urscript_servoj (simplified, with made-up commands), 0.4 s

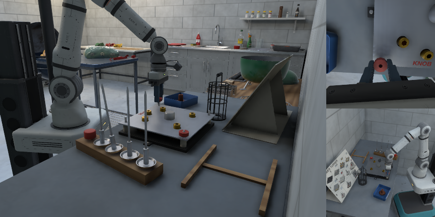R joints -8 7 124 0 49 -157, 445 52 68, 0 0 -100, -26 -97 0, 29. Torso joints 377. Base. Camera 565 -950 356, -9 94 -31, 99 10 1
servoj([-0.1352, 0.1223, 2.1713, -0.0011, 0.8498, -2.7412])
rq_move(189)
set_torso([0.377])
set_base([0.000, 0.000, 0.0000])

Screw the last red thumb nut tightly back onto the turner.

servoj([-0.1357, 0.1400, 2.1840, -0.0012, 0.8190, -2.7404])
rq_move(254)
